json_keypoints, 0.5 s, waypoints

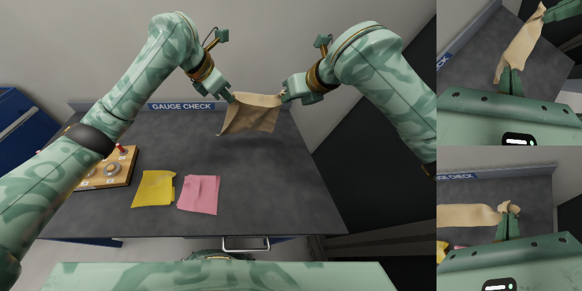R 543 -213 1077, 58 13 -80, 22 -97 1, 2. L 537 -33 1085, 26 -55 -79, -90 -43 1, 2. Base. Head 0 52. Camera 150 0 1344, 62 0 -79, 0 -100 0
{"right": {"points": [473.2, -227.8, 1173.4, 540.6, -201.8, 1076.9, 545.5, -223.3, 1077.1]}, "left": {"points": [505.8, 33.8, 1179.5, 527.0, -37.6, 1084.8, 547.2, -27.9, 1084.7]}, "base": [0.0, 0.0, 0.000], "head": [-0.001, 0.906]}

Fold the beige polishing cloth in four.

{"right": {"points": [451.8, -234.9, 1212.4, 528.8, -212.3, 1122.5, 532.1, -233.8, 1122.5]}, "left": {"points": [507.7, 37.7, 1211.3, 524.5, -41.2, 1121.9, 544.5, -34.0, 1121.8]}}
